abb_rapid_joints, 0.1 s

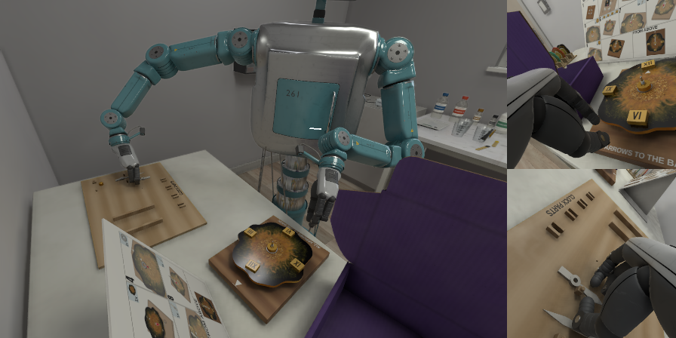R joints 34 80 -70 67 153 -45 -104, 359 -537 804, 2 2 -100, 68 73 3, 8, tips 17 30 106, 18 64 108, 7 44 74. L joints 25 22 -53 116 -15 -78 75, 469 68 883, 29 -21 -93, -94 -22 -25, 5, tips 15 -32 125, 15 -61 125, 6 -43 74. Torso joints 339. Base. Camera 953 16 1288, -85 -18 -50, -24 97 5
T_ROB_R: MoveAbsJ [34.2,80.2,-69.9,66.9,152.7,-45.2,-103.8], vmax, fine, tool0;
T_ROB_R: g_MoveTo 8.2;
T_ROB_R: Set_thumb [17.4,30.4,106.1];
T_ROB_R: Set_index [17.9,63.6,107.6];
T_ROB_R: Set_middle [6.5,43.5,74.4];
T_ROB_L: MoveAbsJ [24.9,21.8,-53.2,116.5,-14.7,-77.9,74.9], vmax, fine, tool0;
T_ROB_L: g_MoveTo 5.0;
T_ROB_L: Set_thumb [15.3,-32.1,124.5];
T_ROB_L: Set_index [15.5,-61.0,125.2];
T_ROB_L: Set_middle [6.5,-43.2,74.3];
Set_torso [339.3];
Set_base [0.0,0.0,0.0];

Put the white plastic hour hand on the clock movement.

T_ROB_R: MoveAbsJ [34.2,80.1,-69.9,66.8,152.6,-45.1,-103.8], vmax, fine, tool0;
T_ROB_R: g_MoveTo 7.1;
T_ROB_R: Set_thumb [17.4,32.8,106.1];
T_ROB_R: Set_index [17.9,61.1,107.6];
T_ROB_R: Set_middle [6.5,43.6,73.7];
T_ROB_L: g_MoveTo 5.4;
T_ROB_L: Set_thumb [15.2,-32.9,124.5];
T_ROB_L: Set_index [15.4,-61.0,125.2];
T_ROB_L: Set_middle [6.4,-43.1,74.3];
Set_base [0.0,-0.1,0.0];
